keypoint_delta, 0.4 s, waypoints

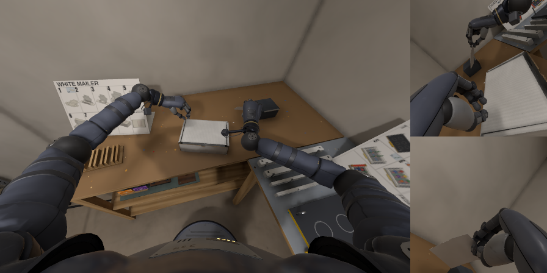R 201 437 524, 21 53 82, 1 -84 54, 0, tips 14 41 123, 21 51 125, 5 50 125, -10 43 56, -22 42 51. L -100 482 505, 34 94 6, -92 34 -17, 5, tips 15 -37 124, 24 -58 125, 7 -54 126, -10 -40 66, -21 -39 59. Base. Head 1 52. Camera 630, 0 79 62, 100 0 0

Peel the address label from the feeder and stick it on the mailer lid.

R380504462515498498519498497t502516494i500490496m501493496r500500499l500500500 L498500499505498501496502500t499494500i500507500m500504500r500500500l500500500 B500500500
